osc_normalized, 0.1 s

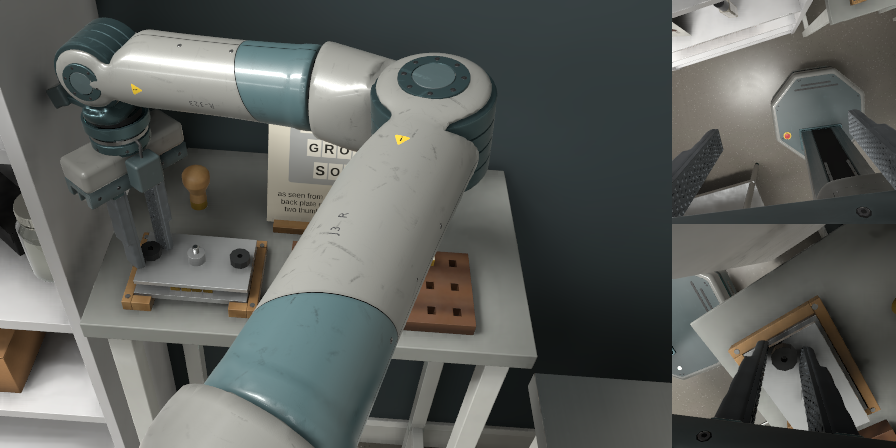R 544 -29 952, -4 -6 -100, 85 -52 0, 32. L 331 162 1233, 0 0 -100, 0 -100 0, 128. Camera 6 -332 1611, 69 9 -72, 19 -98 6

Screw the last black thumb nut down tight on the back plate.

[0.000, 0.000, 0.000, 0.000, 0.000, 0.000, 1.00, 0.000, 0.000, 0.000, 0.000, 0.000, 0.000, -1.00]
